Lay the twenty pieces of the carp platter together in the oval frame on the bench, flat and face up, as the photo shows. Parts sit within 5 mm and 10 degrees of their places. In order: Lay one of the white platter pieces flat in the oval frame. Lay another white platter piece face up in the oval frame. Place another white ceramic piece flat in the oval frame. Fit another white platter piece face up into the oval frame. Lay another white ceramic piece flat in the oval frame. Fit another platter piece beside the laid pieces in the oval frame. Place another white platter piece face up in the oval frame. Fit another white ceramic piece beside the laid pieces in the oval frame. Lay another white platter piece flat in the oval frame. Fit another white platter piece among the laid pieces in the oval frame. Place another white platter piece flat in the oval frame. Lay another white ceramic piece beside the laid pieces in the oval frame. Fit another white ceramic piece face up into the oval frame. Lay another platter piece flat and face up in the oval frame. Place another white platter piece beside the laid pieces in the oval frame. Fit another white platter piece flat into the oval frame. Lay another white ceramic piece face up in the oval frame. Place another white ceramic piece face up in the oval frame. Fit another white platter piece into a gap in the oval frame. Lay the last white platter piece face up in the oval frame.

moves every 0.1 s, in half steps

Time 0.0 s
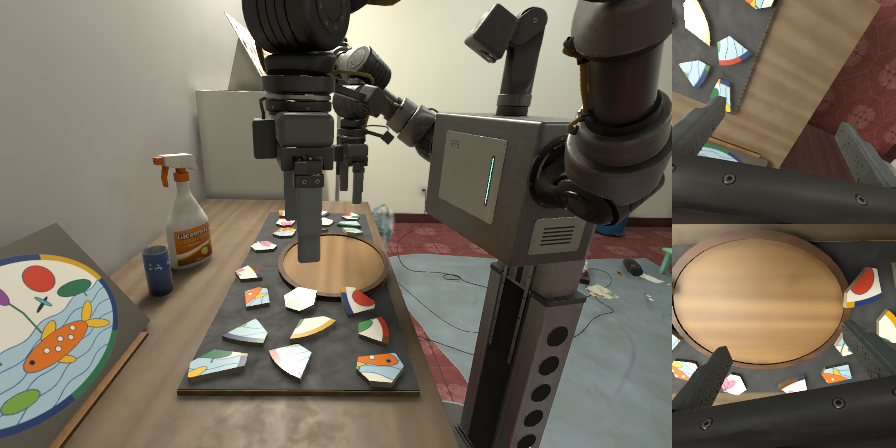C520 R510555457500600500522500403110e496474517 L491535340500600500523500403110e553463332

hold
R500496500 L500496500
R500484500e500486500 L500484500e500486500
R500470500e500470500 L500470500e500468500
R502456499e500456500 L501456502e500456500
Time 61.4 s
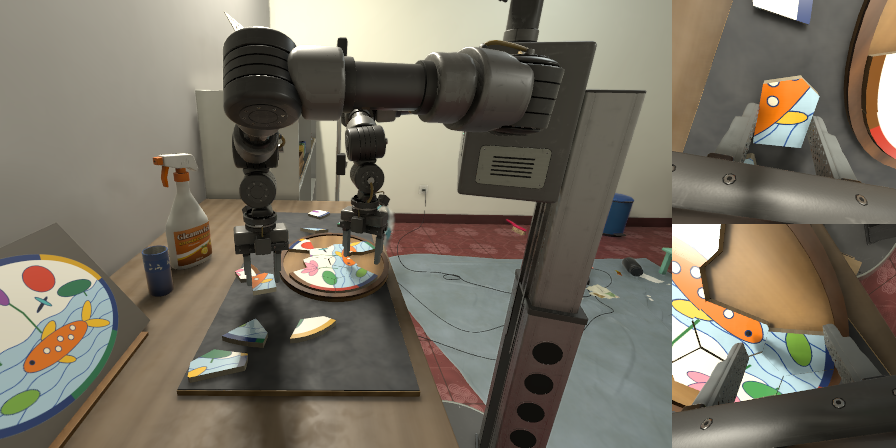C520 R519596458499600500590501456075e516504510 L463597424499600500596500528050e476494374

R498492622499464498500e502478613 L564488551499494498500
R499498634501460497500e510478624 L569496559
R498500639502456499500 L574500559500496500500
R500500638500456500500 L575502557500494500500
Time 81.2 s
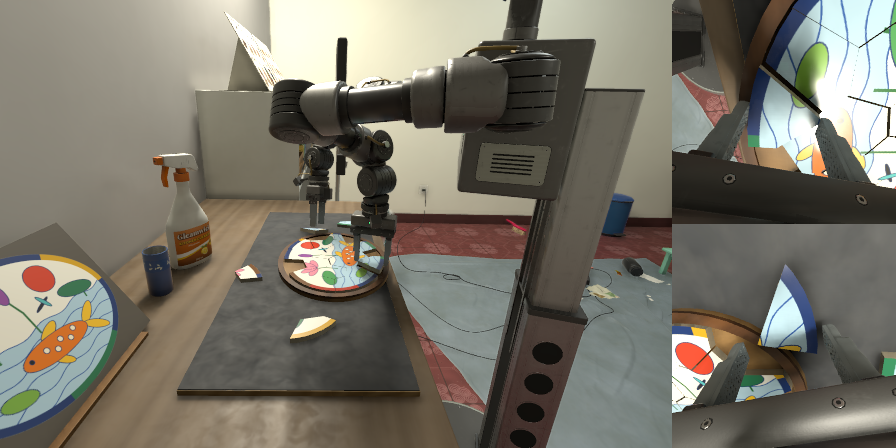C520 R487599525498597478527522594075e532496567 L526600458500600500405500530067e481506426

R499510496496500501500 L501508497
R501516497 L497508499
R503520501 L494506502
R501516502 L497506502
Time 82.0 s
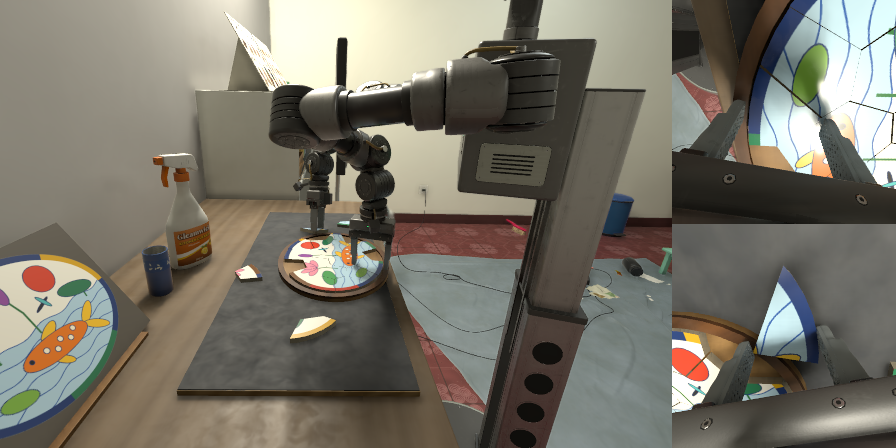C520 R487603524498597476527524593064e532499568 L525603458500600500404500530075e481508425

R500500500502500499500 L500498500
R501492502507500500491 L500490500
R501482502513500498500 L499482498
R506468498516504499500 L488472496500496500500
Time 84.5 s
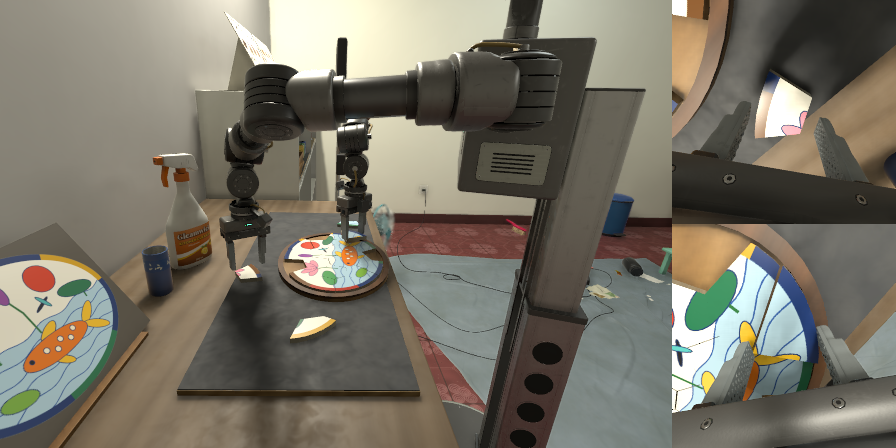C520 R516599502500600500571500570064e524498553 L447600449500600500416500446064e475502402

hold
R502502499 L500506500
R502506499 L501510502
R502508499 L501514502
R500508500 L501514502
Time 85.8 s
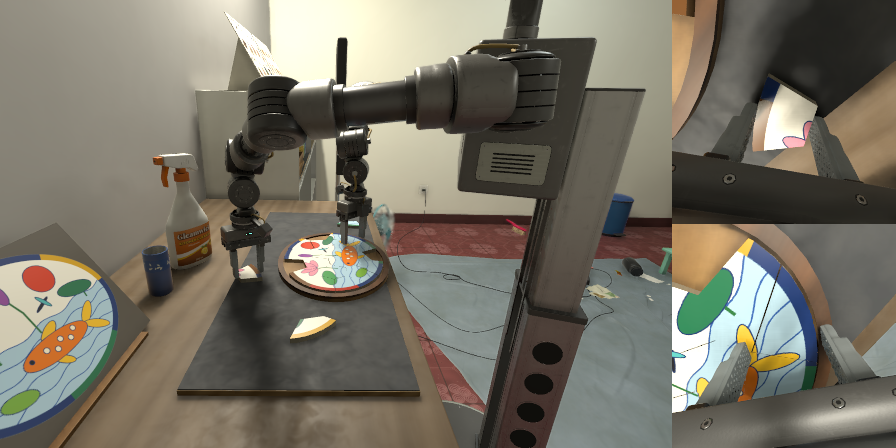C520 R516603501500600500571500570071e524500552 L447606449500600500415500447053e476506404

R500492500 L502488499500500500492
R500482500 L500474500
R500472507500502500500 L501460502500508500500
R501468519500506500518 L506452501500520500500
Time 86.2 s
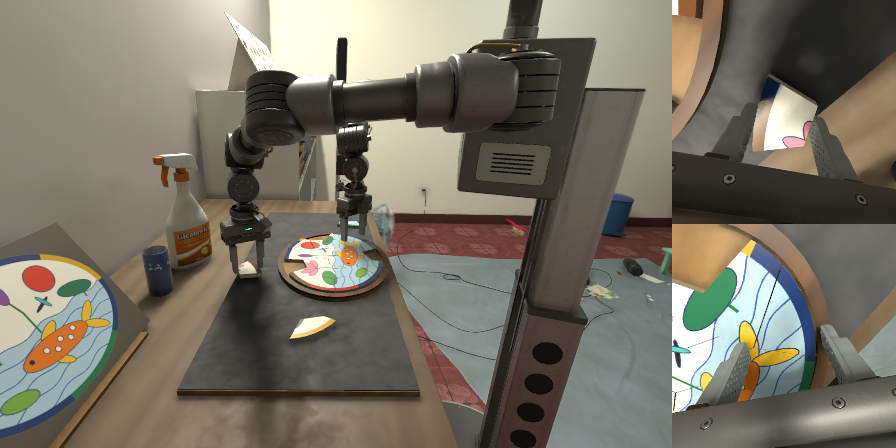C520 R516600502500600500572500570071e524498553 L447602449500600500414500449053e475503403

R500474539500512500500 L512460504500542500500
R498484557500518500500 L519474506500564500500e497464499
R496494573500522500500 L526490509499580498500e500472507
R495498578500526500500 L526496509499588498500e500474510
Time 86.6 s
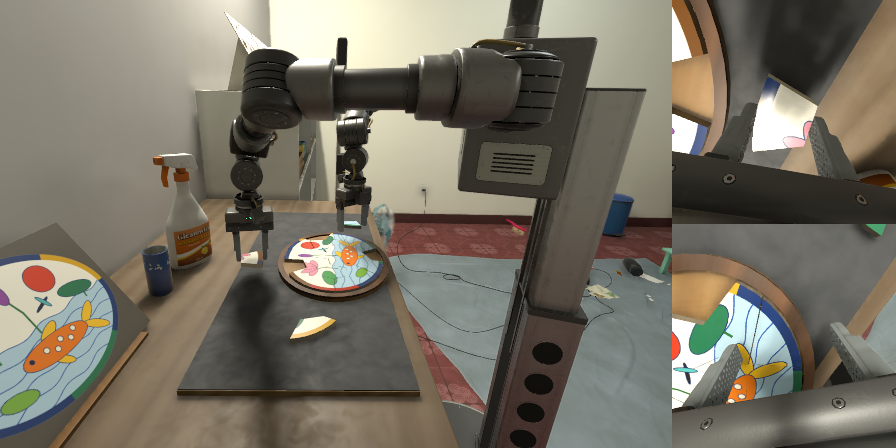C520 R516596512500600500579500561089e529495562 L450596450500600500401500486053e475496402

R497500582500526500500 L527500511500592500500e501478509
R496500580500526500500 L526498509500592500500e500472510
R497500582500526500500 L527500508500592500500
R496500583500526500500 L527498508500592500500
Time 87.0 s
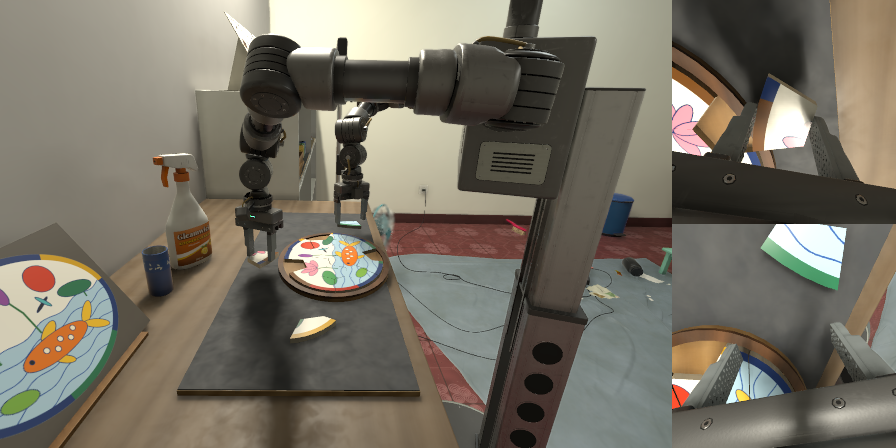C520 R515596526500600500588500548089e537494575 L455596452500600500409500542053e475491405

R496506580500526500500 L526500509500594500500e502494506
R496510573502524499500e535500541 L524498510500592500500
R496514558502518499500e525502526 L527500508500594500500e500498500
R497516541500512500500 L527500508500594500500e501496504
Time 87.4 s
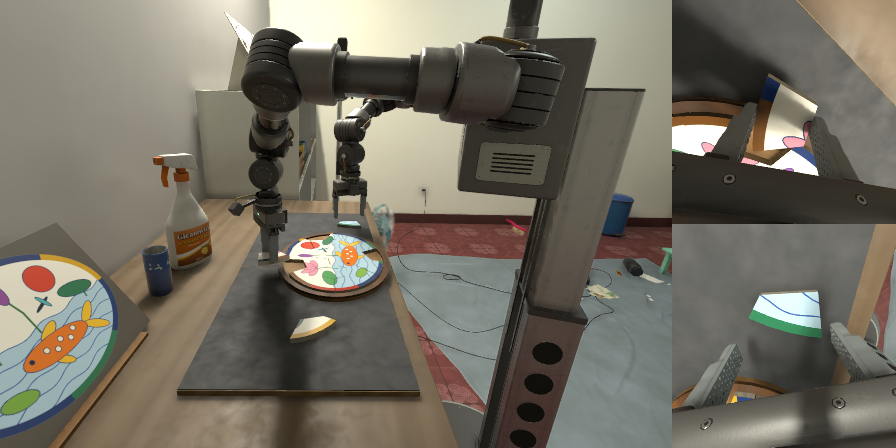C520 R514598543500600500595500531089e545494583 L461595454500600500461500592053e475489406

R500516522500508500500 L526502506500594500500e501498504
R500510507 L526498509500592500500e501498504
L526498509500592500500
L527500508499592498500e501498504
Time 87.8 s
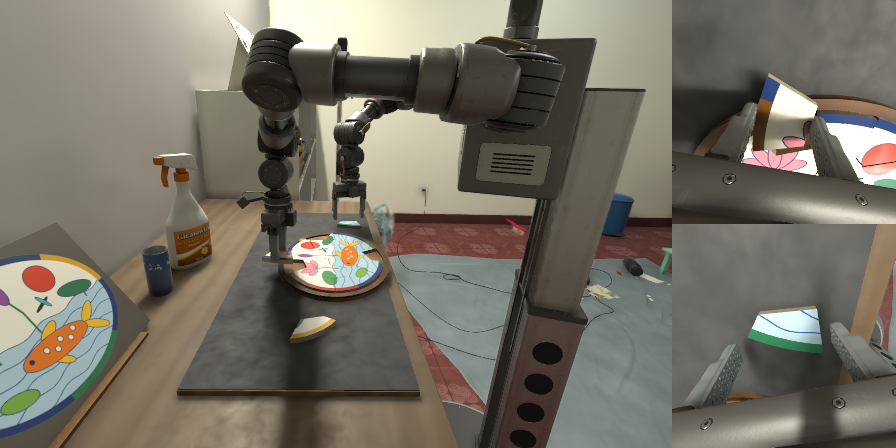C520 R514600546500600500596500527089e546496584 L466596455500600500525500597053e475489407

L524500508500594500500e501498504
L526500509500594500500
L526502509500590500500e501500509
L524508508500584500500e501506509
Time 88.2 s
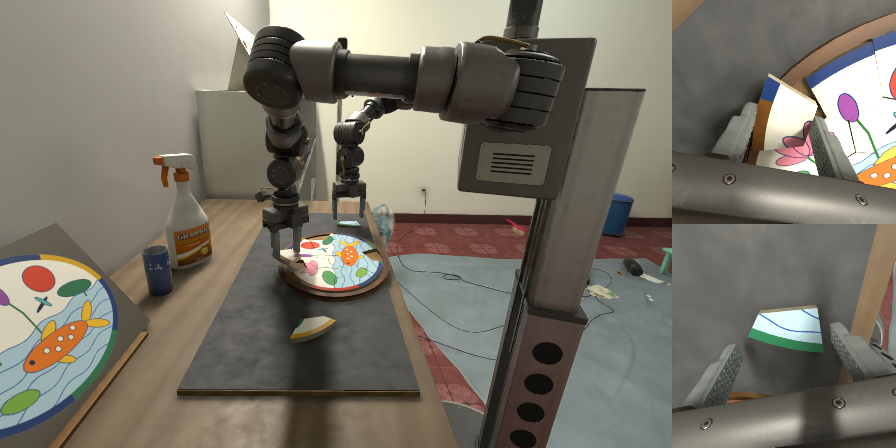C520 R514600546500600500596500527089e546496584 L471596457500600500579500562053e476488409

L519514506500566500500e501508509
R500500500 L512514504500548500500
L508512502499526498500
L503506501500510500500
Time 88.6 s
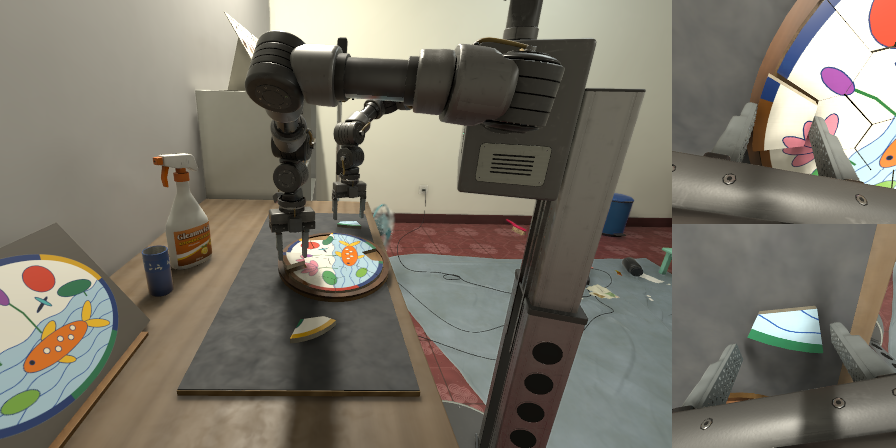C520 R514600546500600500596500527089e546496585 L474599458500600500595500530053e476489411

hold
L502502499
hold
hold
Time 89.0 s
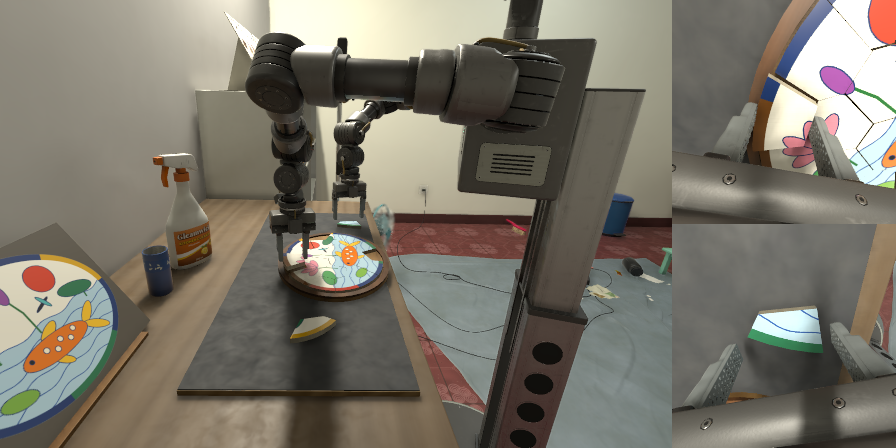C520 R514600546500600500596500527089e546496585 L475599458500600500596500529053e476490411

R500504500 L499504498
R500510500 L501506497500502500500
R500514500 L501508497
R500514500 L502508499
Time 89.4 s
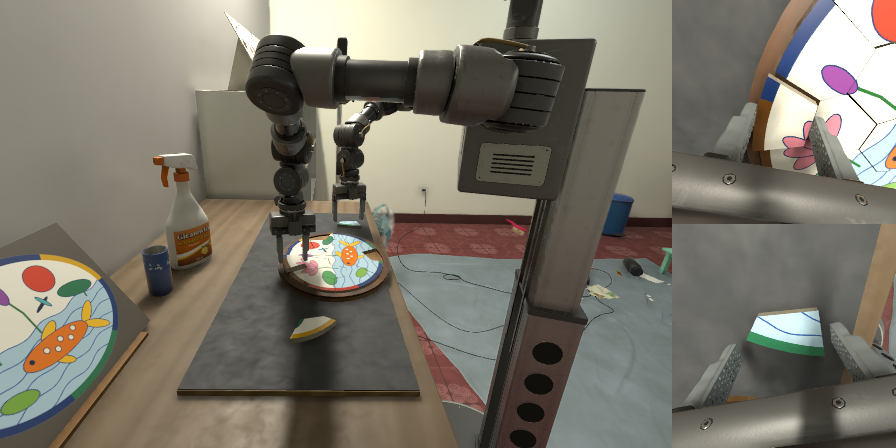C520 R514602546500600500596500527089e546497584 L475601458500600500596500528053e476491411

R500516500 L504508502
R500520500 L508508504
R500518500 L507508503
R500510500500500500484 L506508501500500500510
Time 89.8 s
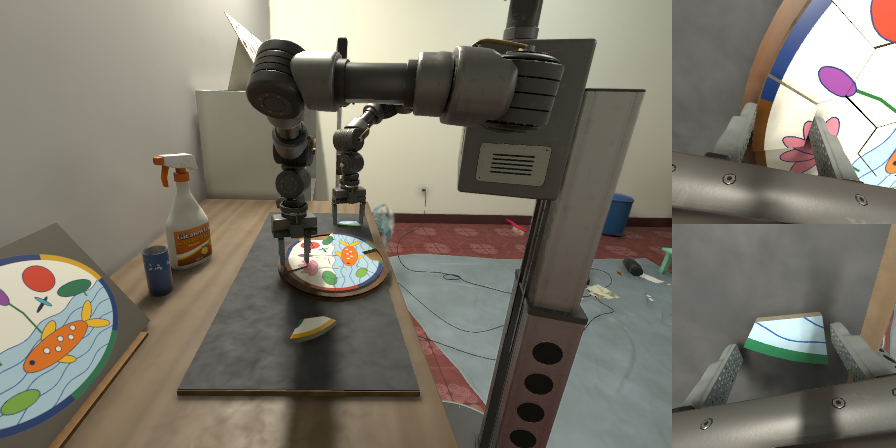C520 R514605546500600500596500527089e546500584 L476602458500600500596500528053e476492411

R500502500 L502504499500500500507
R500500500
hold
R500500500500500500491 L500500500
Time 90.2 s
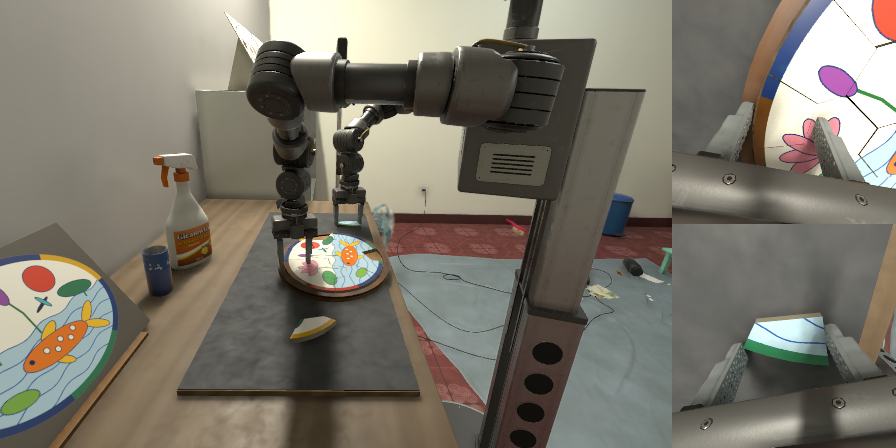C520 R514606546500600500596500527077e546500584 L476603458500600500596500528060e476493411

hold
R500498500
R500488500 L500492500
R502476499 L501482497500498500500
R504460488500492500500 L502470489500490500500
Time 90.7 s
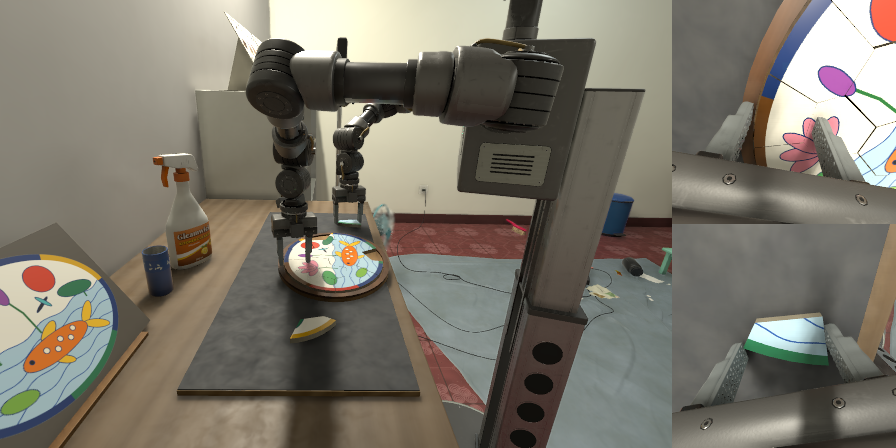C520 R514604546500600500596500527077e546499584 L476601458500600500596500529060e476492411

R509454470500478500500 L506466474500478500503
R515460437500454500500e472466473 L513474445500456500500e492498438
R523476409500434500500e455478451 L517486418500434500500e488512404
R528488384502416499500e438490431 L519494397500416500500e493522391
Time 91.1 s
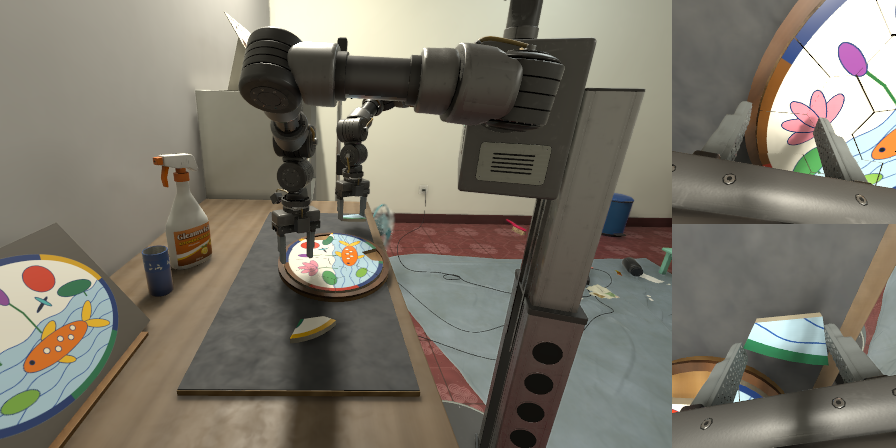C520 R517596535500600500585500553077e541493579 L478596449499600500584501555063e474490399

R531496372502408499500e430500412 L523498388502408499500e500516384
R532500367500402500500e429504399 L525500384502402499500e508510381
R534500368498402501500e433504388 L526500385499402498500e514508386
R535500370497404499500 L526500385499402498500e523508388
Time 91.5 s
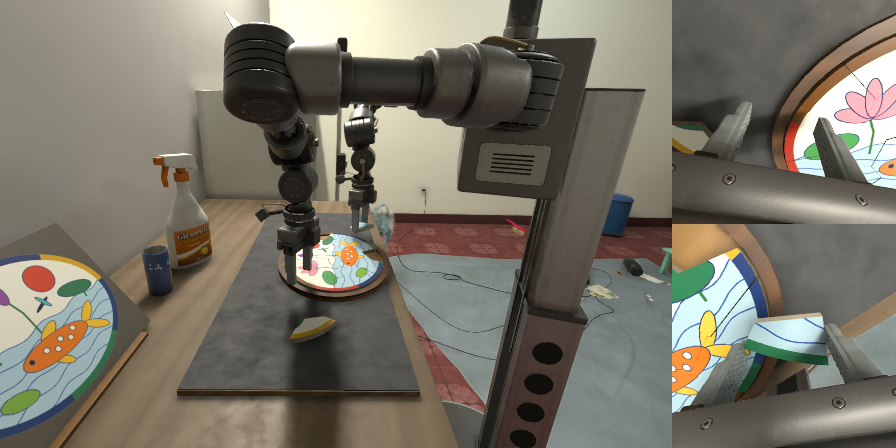C520 R523596509500600500533500594077e527493560 L482596425500600500532500595063e476493375

R536500371499404498500 L526502385500402500500e530506385
R534502373500406500500 L524506389500406500500
R532508379500412500500 L523510395500412500500
R523512407500432500500 L519514417499430498500
